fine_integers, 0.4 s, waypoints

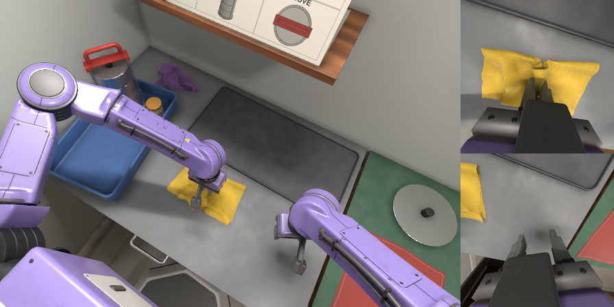R 422 -158 97, 0 1 -100, 50 -86 0, 50. L 431 100 14, 0 0 -100, 11 -99 0, 13. Base. Camera 219 -79 798, 40 22 -89, 55 -84 4
42241,-15830,9683,-30276,-8164,-72,4986,43146,10048,1351,-31323,-1775,4,1251,0,0,0

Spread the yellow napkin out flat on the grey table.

42317,-15814,9646,-30275,-8163,-57,4986,43338,10181,938,-31314,-1773,4,358,1,-1,1
